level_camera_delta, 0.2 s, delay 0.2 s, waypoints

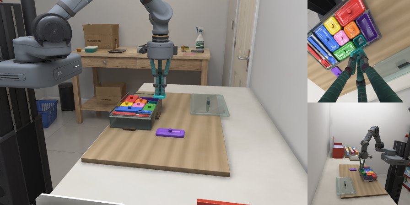R 24 295 997, 0 100 0, 1 0 100, 11. Base. Camera 409, 0 33 95, 100 0 0

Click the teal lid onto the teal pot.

R501500502500500501489 B500501500
